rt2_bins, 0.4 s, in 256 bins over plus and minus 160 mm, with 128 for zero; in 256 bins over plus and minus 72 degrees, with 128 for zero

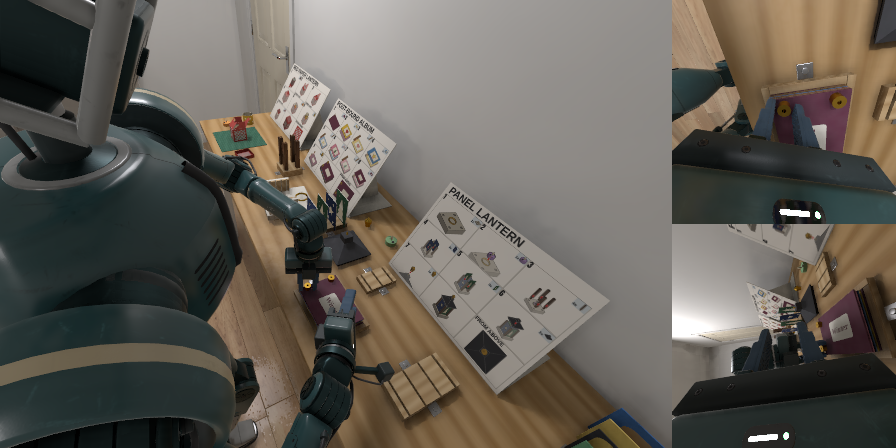R 360 -7 170, 56 81 -19, 3 -25 -97, 36. L 317 154 50, -1 1 -100, 96 -26 -1, 25. Base. Camera 164 -336 714, 31 69 -66, 93 -35 7

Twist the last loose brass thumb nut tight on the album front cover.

0 128 128 128 128 128 128 171 128 128 128 128 128 128 233 128 128 128
